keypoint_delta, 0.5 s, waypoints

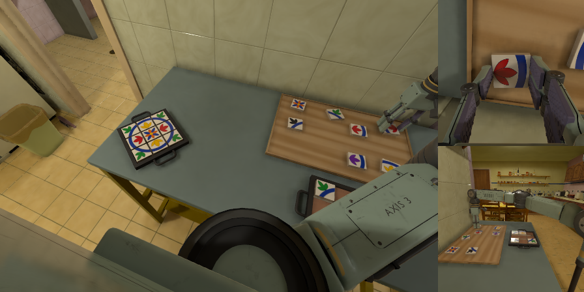R 577 477 418, 0 100 0, -98 0 18, 47. Base. Head 20 55. Camera 511, 0 82 57, 100 0 0

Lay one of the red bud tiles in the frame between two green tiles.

R461467461487499487517500514 B500500500
